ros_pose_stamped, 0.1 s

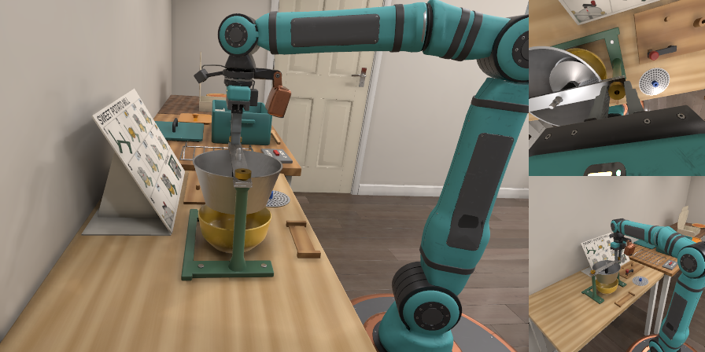R 549 -125 211, 0 0 -100, 4 -100 0, 27. Camera 575 724 425, -11 -93 -34, -99 9 8
pose: {position: {x: 0.5494, y: -0.1245, z: 0.2114}, orientation: {x: -1.000, y: -0.018, z: -0.002, w: 0.001}}
gripper: {position: 0.0269}

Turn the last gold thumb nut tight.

pose: {position: {x: 0.5488, y: -0.1267, z: 0.2124}, orientation: {x: -1.000, y: -0.018, z: -0.001, w: 0.001}}
gripper: {position: 0.0419}
